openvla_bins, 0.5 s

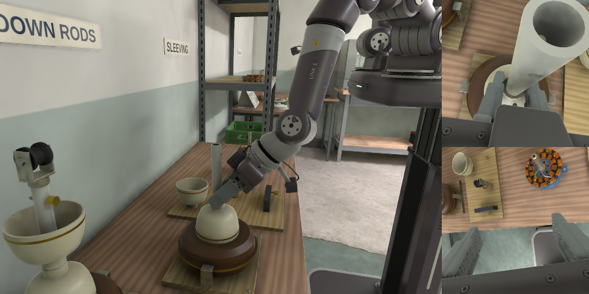R 296 -226 1067, -49 87 -1, 15 9 99, 94. L -6 109 604, -66 66 36, 23 -28 93, 31. Base. Camera 431, 1 -96 -29

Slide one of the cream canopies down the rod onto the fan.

128 128 128 128 128 128 255 127 129 128 128 128 128 130 128 128 128
